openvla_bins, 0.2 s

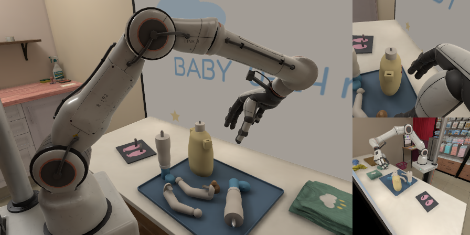R 211 46 836, -37 87 33, -4 -37 93, 98, tips 21 7 177, 34 127 178, 9 126 178, -14 57 94, -31 55 85. Base. Camera 618, -6 -93 -37

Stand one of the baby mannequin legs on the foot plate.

93 114 134 128 131 129 184 128 128 128 128 128 128 128 128 128 128 128 128 128 128 128 128 128 128
